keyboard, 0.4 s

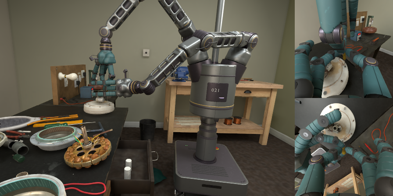R -290 169 1234, -1 100 0, -71 -1 70, 8, tips 0 -20 231, 37 125 232, 0 16 234, -37 124 232. L -274 201 1227, -80 14 58, 59 8 80, 8, tips 0 20 232, 37 -124 232, 0 -17 232, -37 -124 232. Camera 496, 1 21 98, 100 -4 0

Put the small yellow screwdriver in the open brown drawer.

R> q8 x8 thumb 0 -2 2 index 0 -2 0 middle 0 1 1 ring 0 -1 0 L> d2 f1 w1 q4 x8
